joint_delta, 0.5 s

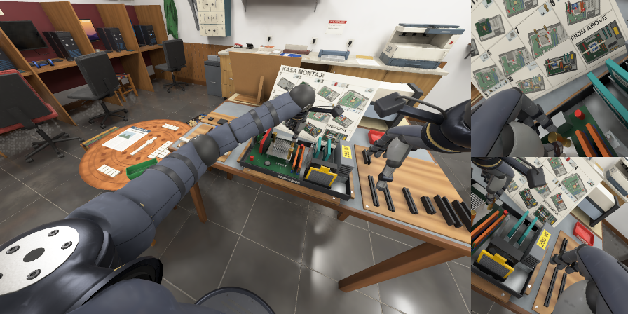R joints 105 47 -80 119 -106 92 -109, 499 -151 996, 0 0 -100, 100 0 0, 96, tips 15 -12 123, 21 106 124, 4 106 125, -13 107 122, -28 104 102. L joints 75 10 -55 70 35 -87 45, 698 48 891, 0 0 -100, -100 -2 0, 3, tips 15 -33 125, 17 -58 126, 7 -44 71, -10 -40 63, -21 -39 58. Torso joints 545. Base. Camera 125 36 1263, 66 32 -68, 44 -90 0

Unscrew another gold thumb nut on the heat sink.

Rt500500500 L499500500500500500500504t491502499i508498499m500500499r500500500l500500500 B500500500
